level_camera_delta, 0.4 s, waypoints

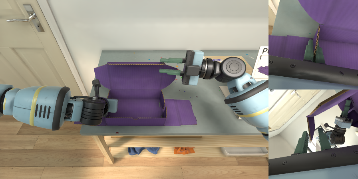R 104 308 372, -97 9 23, -2 90 -44, 27. L -114 502 357, 7 71 70, 99 0 -10, 2. Base. Head 0 50. Camera 526, 0 76 65, 100 0 0

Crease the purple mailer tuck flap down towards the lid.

R538497491500500499514 L499504500500500501501
